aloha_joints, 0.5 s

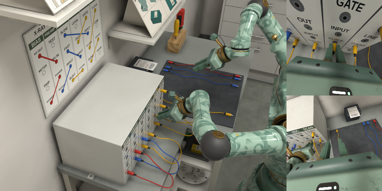R joints 151 16 -100 115 -129 97 -109, 519 -12 1100, 77 0 -64, 0 -100 -1, 26. L joints 125 44 -112 121 -157 82 -114, 614 180 939, 76 1 -64, 0 -100 -1, 11. Torso joints 189. Base. Camera 312 1124 1891, 29 -71 -65, -93 -38 0
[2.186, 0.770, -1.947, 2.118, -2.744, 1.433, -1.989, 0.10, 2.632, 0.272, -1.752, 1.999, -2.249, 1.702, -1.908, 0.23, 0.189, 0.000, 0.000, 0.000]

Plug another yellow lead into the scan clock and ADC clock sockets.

[2.169, 0.757, -1.943, 2.070, -2.739, 1.402, -1.997, 0.00, 2.629, 0.272, -1.753, 1.995, -2.249, 1.699, -1.910, 0.23, 0.189, 0.000, 0.000, 0.000]
